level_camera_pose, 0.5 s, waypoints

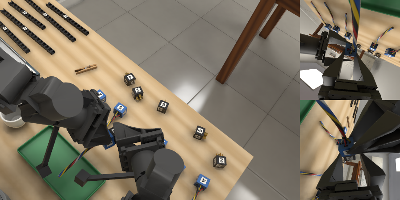R 10 589 285, -19 32 93, -21 -94 28, 50. L -22 580 269, 77 60 22, -50 34 79, 29. Camera 699, 12 83 55, 99 -15 0
R503647321481532593479406528050 L494645317577560522450534579029

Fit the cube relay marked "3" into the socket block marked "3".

R505646319482531593480406527050 L494645317577560522450534580019
